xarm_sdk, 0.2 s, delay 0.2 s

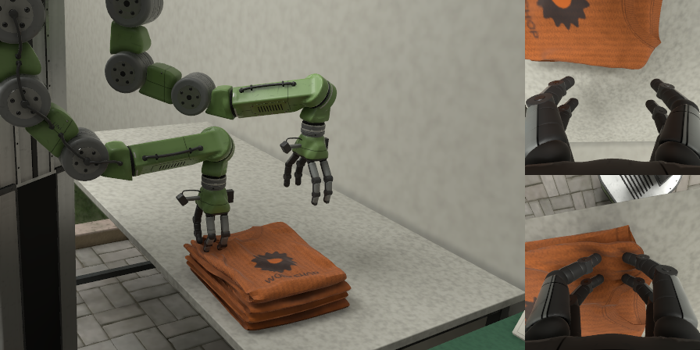R 353 144 81, 0 0 -100, -78 63 0, 29, tips 18 -23 146, 18 22 146, -18 21 146, -18 -22 146. L 526 323 205, 0 0 -100, -83 56 0, 109, tips 18 62 147, 18 -63 147, -18 -63 147, -18 62 147. Base. Camera 1016 -1102 775, -37 86 -34, 90 42 8
right.set_servo_cartesian([352.8, 143.9, 81.2, 179.8, -0.2, -128.7])
right.set_gripper_position(193)
right.move_thumb(18.2, -22.9, 145.9)
right.move_index(18.4, 21.8, 146.0)
right.move_middle(-18.4, 21.5, 146.1)
right.move_ring(-18.4, -21.8, 146.4)
left.set_servo_cartesian([526.3, 322.6, 205.0, 179.9, 0.1, -123.9])
left.set_gripper_position(735)
left.move_thumb(18.1, 62.4, 146.8)
left.move_index(18.4, -62.7, 147.2)
left.move_middle(-18.4, -62.7, 147.1)
left.move_ring(-18.4, 62.5, 146.9)
base.move(0.0, 0.0, 0.0)

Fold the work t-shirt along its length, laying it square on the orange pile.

right.set_servo_cartesian([354.8, 147.1, 79.8, 179.8, -0.3, -129.2])
right.set_gripper_position(76)
right.move_thumb(18.2, -15.7, 145.1)
right.move_index(18.4, 12.8, 143.9)
right.move_middle(-18.4, 12.3, 143.9)
right.move_ring(-18.4, -11.7, 144.0)
left.set_servo_cartesian([526.5, 322.8, 204.8, 179.9, 0.0, -123.9])
left.set_gripper_position(738)
left.move_thumb(18.1, 62.2, 146.8)
left.move_index(18.4, -63.0, 147.1)
left.move_middle(-18.4, -63.0, 147.1)
left.move_ring(-18.4, 62.8, 146.8)
base.move(0.0, 0.1, 0.0)
